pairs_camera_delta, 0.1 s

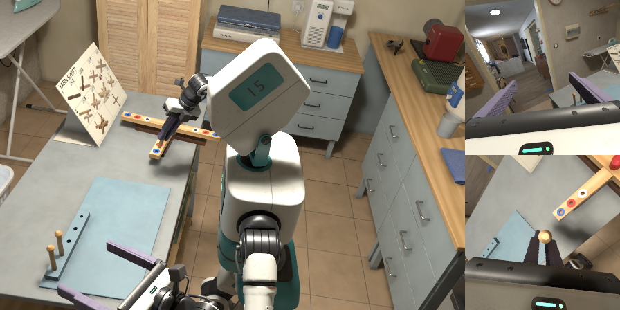R -254 -68 1610, -55 65 52, 73 9 67, 13. L -285 226 873, -90 -31 32, 43 -43 80, 128. Base. Camera 1151, 13 -78 -61

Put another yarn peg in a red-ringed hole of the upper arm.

R: position x=+26 y=-27 z=+32 rotation rx=-2.8 ry=+6.7 rz=+5.7 grip=-13 | L: position x=+0 y=+0 z=+0 rotation rx=+0.0 ry=+0.0 rz=-0.1 | base forward=+0 left=+0 turn_left=+0.0
